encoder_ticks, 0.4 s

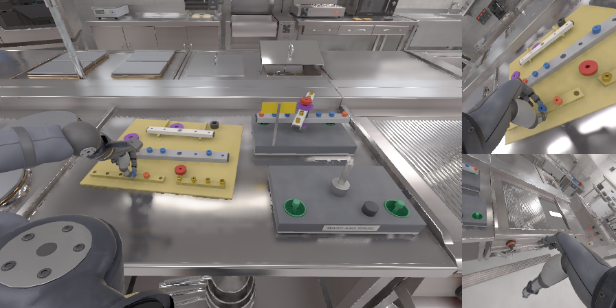R joints 126 69 -81 109 -88 98 -140, 458 -329 350, 0 0 -100, 100 0 0, 96, tips 15 -12 123, 21 106 124, 4 106 125, -13 107 122, -28 104 102. L joints 74 126 -93 123 58 -45 54, 282 597 35, 0 0 -100, -76 -65 0, 4, tips 15 -31 124, 16 -58 125, 6 -44 73, -10 -41 65, -21 -39 59. Torso joints 680. Base. Head 41 39. Camera 114 57 502, 58 51 -64, 66 -75 0
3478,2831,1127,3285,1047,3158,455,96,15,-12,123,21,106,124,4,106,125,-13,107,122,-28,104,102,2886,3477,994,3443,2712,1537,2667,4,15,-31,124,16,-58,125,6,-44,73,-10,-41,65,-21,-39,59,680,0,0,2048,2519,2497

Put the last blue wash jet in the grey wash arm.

3478,2832,1127,3285,1047,3157,455,96,15,-12,123,21,106,124,4,106,125,-13,107,122,-28,104,102,2880,3478,1022,3448,2733,1519,2659,0,16,-44,120,18,-46,121,6,-44,69,-10,-41,61,-21,-39,55,680,0,0,2048,2519,2497
